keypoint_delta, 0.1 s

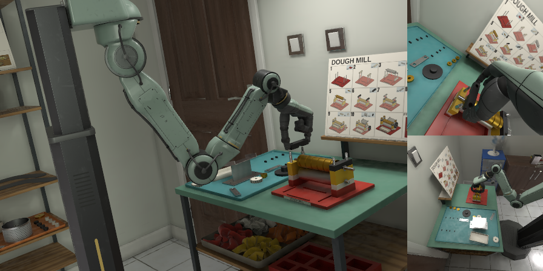R 269 370 1487, 0 100 0, 83 0 56, 53, tips 19 7 149, 20 104 150, 8 54 76, -13 51 68. Base. Camera 1300, -3 20 98, 99 16 0

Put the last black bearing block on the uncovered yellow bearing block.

R498501502513500509488500492t501523499i501479499m500500500r500499500
